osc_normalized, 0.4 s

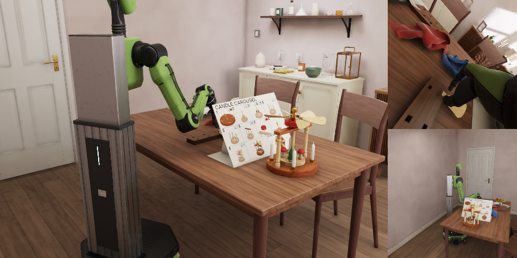R 447 -336 73, -13 -14 -98, 89 -45 -5, 62, tips 23 31 125, 21 62 126, 4 153 102, -18 144 98. Base. Camera -1388 -1101 672, 85 43 -30, 45 -90 -2

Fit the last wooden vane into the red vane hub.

[0.001, 0.000, -0.157, 0.033, -0.036, -0.016, -0.29, 0.000, 0.000, 0.000, 0.000, 0.000, 0.000, 0.000, 0.000, 0.000, 0.000, 0.000, 0.000, 0.000, 0.000, 0.000]
